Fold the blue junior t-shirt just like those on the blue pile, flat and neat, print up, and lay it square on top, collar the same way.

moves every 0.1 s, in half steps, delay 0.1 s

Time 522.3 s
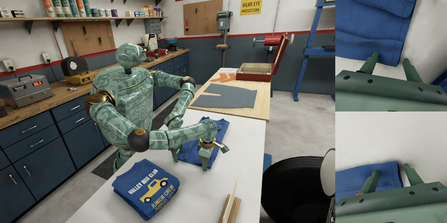C527 R537658408502600504452505412062e467597385 L503659426507600501453505412060e523579489

R501500504 L501500504
R503500504500500500496 L503502504500500500496
R503500504 L503502504
R501500506498500500496 L503500505498500500496
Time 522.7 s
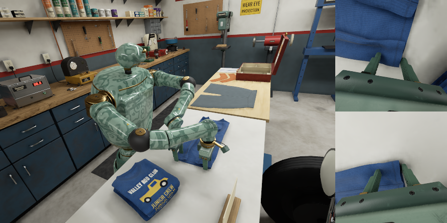C527 R537658408502600504452505412054e467597386 L503659426507600502452505412052e524579489

R501500506 L503500505
R501500506500500500496 L503502504500500502496
R501500504 L501502504
R501500504500500500496 L501502504500500500497
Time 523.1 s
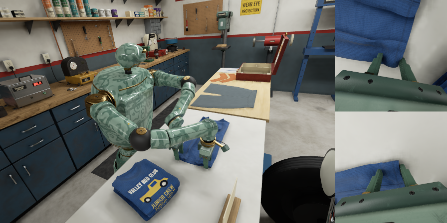C527 R537658409502600504452504412046e468597386 L504659427507600502452505412044e525579490

R503500504 L503502505
R503500504500500500496 L503502505500500500496
R501500504 L503502505
R501500504500500500496 L503502504500500500496
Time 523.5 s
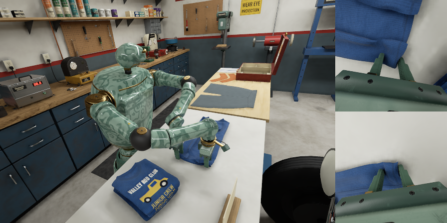C527 R538658410502600504452505412038e468597387 L504659428507600502452505412036e525579491

R501500506 L503502504
R501500504500500500496 L503502505498500500496
R503500504 L503502505
R503500504500500500496 L503502505500500500496
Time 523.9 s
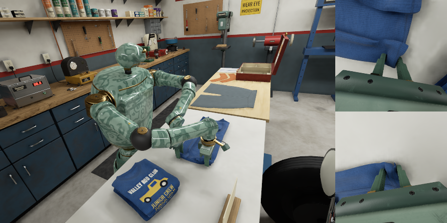C527 R538658411502600504452505412030e468597387 L505659429507600502452505412028e526579492

R501500504
R501502504498500500496 L501502504500500500496
R503502505 L501502506
R503500505500500500496 L503502505500500500496
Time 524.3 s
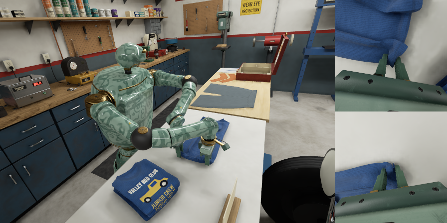C527 R539658412502600504452504412023e469597388 L505658430507600502452505412020e526578492

L503502505
R501502504500500500496 L503502504500498500496
L503502504
R501502504500500500496 L503502505500500500497
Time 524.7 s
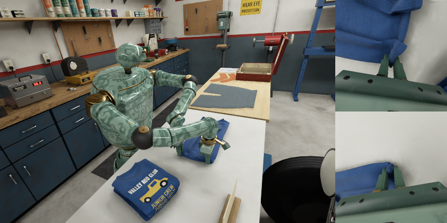C527 R539658413502600504452505412015e470597389 L506658431507600502453505412013e527578493

R501502504 L503502505
R503502505500500500497 L503504504500500500497
L503502504
R500502502500500500497 L501502504500500500497
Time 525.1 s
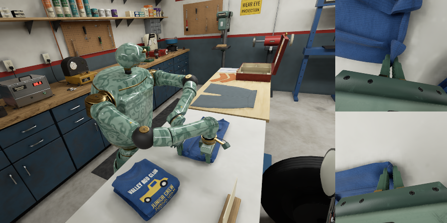C527 R540658413502600504452505412011e470597389 L506658431507600502453505412007e528578494

hold
R500502500500500500497
hold
hold
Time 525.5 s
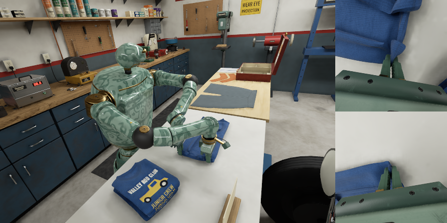C527 R540658414503600504452505412007e470597389 L506658432507600502453505412006e528578494

L500502502500500500506
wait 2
R500498502 L502498502
R501494504 L503494504
R504486507 L504486507
R504478511 L504478509
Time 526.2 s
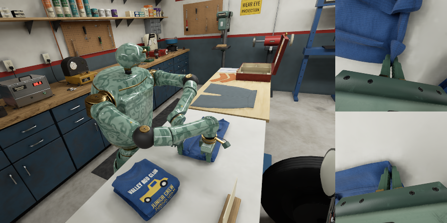C527 R540657414502600504452505412007e470597390 L507658432507600502453505412006e528577495

R505474513 L504474511
R505474513 L507474513
R507472513498500500500 L507472515
R508470517 L508470519498500500500
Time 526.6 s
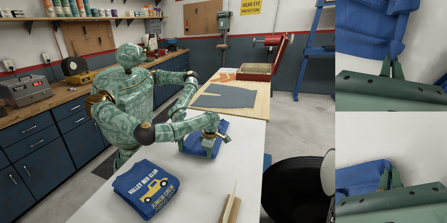C527 R541651417502600504452504412007e472594391 L508652435507600502453505412006e530574497

R511466524498500502500 L511466522
R514462528 L513462526498500502500
R515460532 L515458532
R517456533498500500500 L516458536498500500500
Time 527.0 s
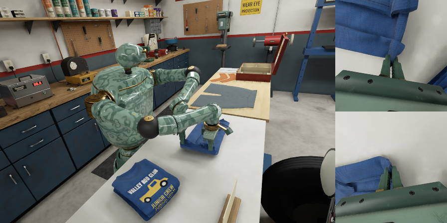C527 R544644422501600503452503412007e475589395 L511645440506600500453503412006e533568503

R517454535 L517456535
R518454537498500500500 L520454537
R520456539 L520454539500500502500
R520456539498500500500 L518456539
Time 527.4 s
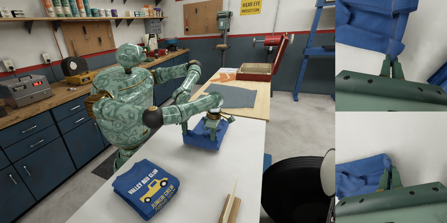C527 R549634430501600502452502412007e480582402 L515635448506600499453502412006e536561513

R518456539 L518458537
R516458536 L517460535498500500500
R517462531 L515462532
R514466530498500500500 L514466530
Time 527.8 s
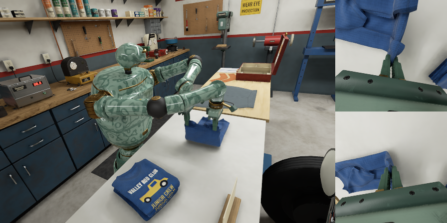C527 R553625437501600501452501412007e484576412 L519626456505600497453500412006e538556523

R512472526 L513472526
R510478520 L510476520
R507482515 L507484515
R504488509 L504490509
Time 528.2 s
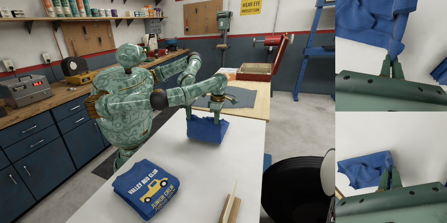C527 R556619443500600500452500412007e486572422 L522620461505600498453500412006e539552530

L501494504
R500498500
hold
hold
hold
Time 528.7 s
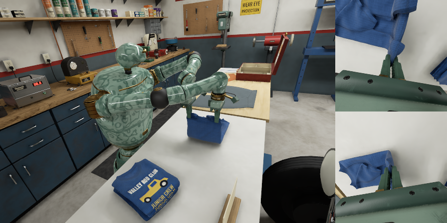C527 R556618443500600500452500412007e487571424 L523619462505600498453500412006e539551532

B500504500
B500515499
B500529499
B500540499
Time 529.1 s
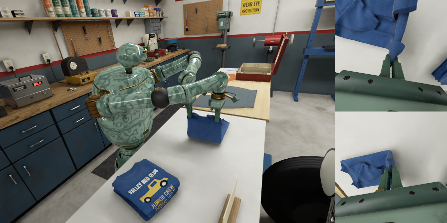C527 R558618446501600500452501412007e488571426 L524619464505600498453501412006e540551534

B500545499
B501545496
L476488511498502498500 B501535498
B500520502
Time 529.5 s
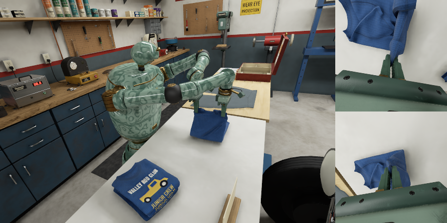C527 R569619461500600500450500413007e495570440 L535620480504600498451500413006e549550550

R482502502500498502500
R486512491
hold
hold
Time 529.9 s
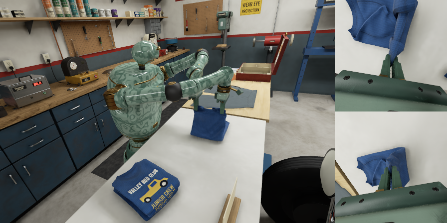C527 R569618465499600500452500412007e498570444 L535619483504600498452500412006e551550556

hold
hold
hold
hold
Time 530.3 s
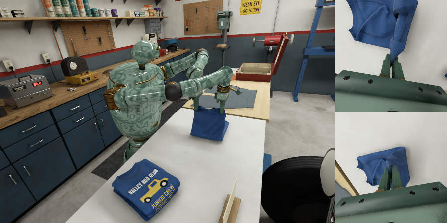C527 R569618466499600500452500412007e498570443 L535619484504600497452500412006e551550556

hold
hold
L498502502
R487502499 L496502501 B500500501
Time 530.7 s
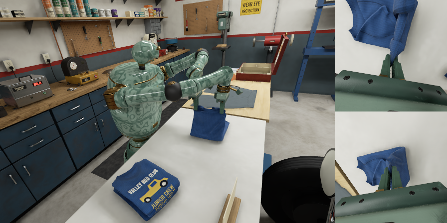C527 R569618466499600500452500412007e498570443 L535619484504600497452500412006e551550556

R487502497 L495500497 B500500502
R486502493500502500500 L494500493500502500500 B500500504
R485502487500504500500 L494500491500504500500 B500500506
R484502483500504500500 L492502489500504500500 B500499509
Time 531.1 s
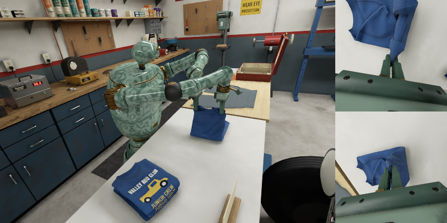C527 R569618466500600500452500412007e498570442 L535619484504600498452500413006e551550555

R484502481500504500500 L491500486500504500500 B500499511
R483502477500506500500 L490500482500504500500 B500500512
R481502475500506500500 L488500480498506500500 B500501514
R480502471500506500500 L488502480498506500500 B500500516
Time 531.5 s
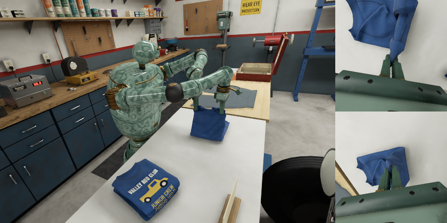C527 R569618465500600500452500413007e499570439 L535619484504600498452500412006e549550555

R479502468500508500500 L487502476500508498500 B500500517
R478500464500508500500 L486500472500508498500 B500500518
R478500462500508500500 L486500470500508500500 B500500520
R478500462500508500500 L486500470498508500500 B500500521
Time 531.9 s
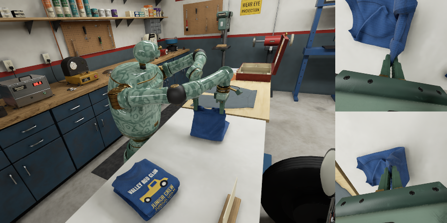C527 R568618465500600500452500412007e501570434 L535619484505600498451500413006e547550556

R477502460500508500500 L483500469498508500500 B500500522
R477502458500508500500 L483500469500510500500 B500500522
R477502456500510502500 L483502467500510500500 B500500523
R475502456500510502500 L483502467500510500500 B500500524
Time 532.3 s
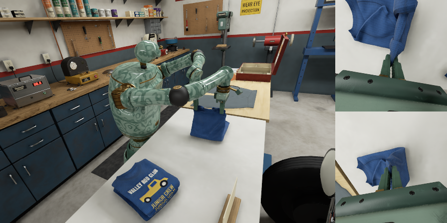C527 R569618465500600500452500412007e504570429 L535619484504600498451500413006e544551557

R475502456500510500500 L483500467498510500500 B500500524
R475500456500510500500 L483500467498510500500 B500500524
R477500456500508500500 L483500465500508498500 B500500523
R477502456498508500500 L483500467500508498500 B500500523
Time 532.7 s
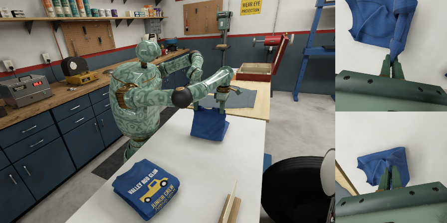C527 R569618466500600500452500412007e506571425 L535619484504600497451500413006e540552558

R477502456498510500500 L483500469500510500500 B500500523
R477500458500510500500 L483502469500510500500 B500500522
R477500460500508502500 L485502468498508500500 B500500521
R478502462500508502500 L486500470498508500500 B500500520
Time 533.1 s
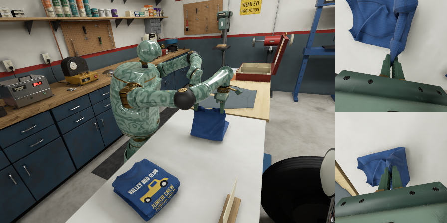C527 R569618465500600500452500412007e509571421 L535619484504600498451500413006e536553557

R481502465500508500500e493516485 L487500474500508500500 B500500519
R483502467500508500500 L487500474500508498500 B500500518
R483502469500506500500 L489502476500506498500 B500500517
R486500472500506500500 L492502479500506500500 B500500515
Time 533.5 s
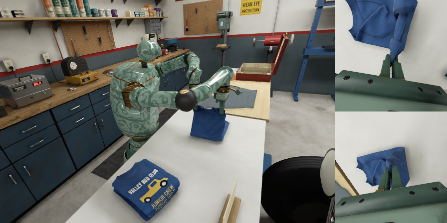C527 R568618465500600500452500412007e511573419 L535619484505600497451500413006e532554558

R491502475 L494502481 B500500513
R494504479498504502500 L495502485498504500500 B500501511
R494504481498504502500 L497502486498504500500 B500501509
R495502487500504500500 L498502490500504500500 B501500507
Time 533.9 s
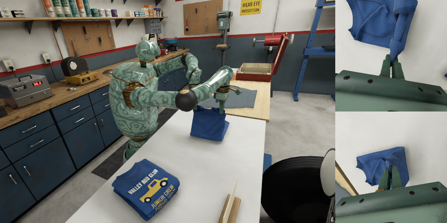C527 R568618466500600500452500412007e513573419 L535619484505600497452500412006e530556558

R496500489 L498500492 B501500505
R498500492 L499500494 B500501503
hold
hold
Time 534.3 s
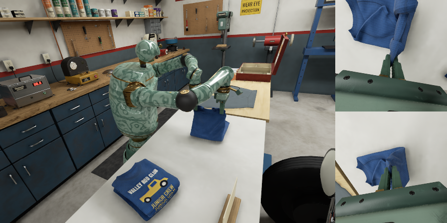C527 R569618465500600500452500412007e514574419 L535619484505600498452500412006e529557558

hold
hold
hold
hold
hold
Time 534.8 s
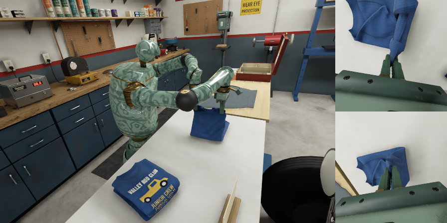C527 R569618466500600500452500412007e514573419 L535619484505600497452500412006e529557558

R499500504 L501500504
R502502508 L502502508
R505506513498500500500 L505506515498500500500
R508508519 L508508521
R512510526496500501500 L511510524496500503500
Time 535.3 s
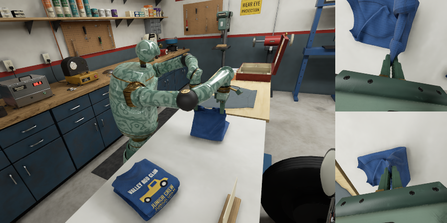C527 R569619467500600500452499412007e515574421 L536620486505600497452500412006e530557560

R514514528 L512512528
R515516532496500501500 L514514530496500501500
R515516532496500503500 L515516532496500501500
R515516532496500503500 L515516532
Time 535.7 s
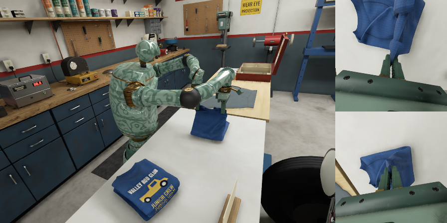C527 R573622473499600497452497412007e519574427 L539623491503600495452497412006e532560567

R513516532496500501500 L515516532496500503500
R512518530 L514518528
R512518526498500500500 L512518526496500501500
R511520522496500501500 L511520524496500501500
